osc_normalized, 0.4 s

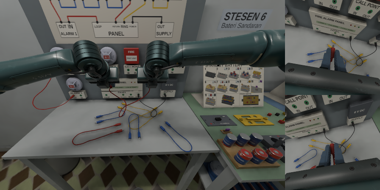R 538 -51 229, 70 0 -71, 0 -100 -1, 12. L 541 128 230, 70 0 -71, 0 -100 0, 11. Base. Head -2 31. Camera 119 -4 427, 85 -3 -52, -3 -100 0

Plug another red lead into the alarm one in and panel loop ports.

[0.000, 0.000, 0.000, 0.000, 0.000, 0.000, 1.00, 0.000, 0.000, 0.000, 0.000, 0.000, 0.000, 0.99, 0.071, 0.431, 0.000, 0.000, 0.000]
